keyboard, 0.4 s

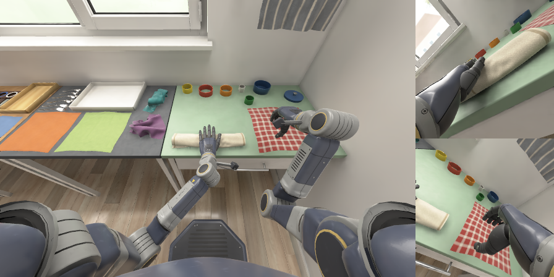R 274 416 375, 0 98 21, 0 -21 98, 60, tips 15 9 124, 21 84 126, 4 84 125, -13 85 122, -28 87 109. L 18 596 398, 1 87 49, 1 49 -87, 30, tips 55 -104 74, 26 -143 97, 4 -153 102, -18 -145 97, -40 -122 85. Base. Head 0 53. Camera 1379, 0 80 61, 100 0 0

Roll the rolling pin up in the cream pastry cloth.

R> x1 L> f1 s11 thumb -1 0 1
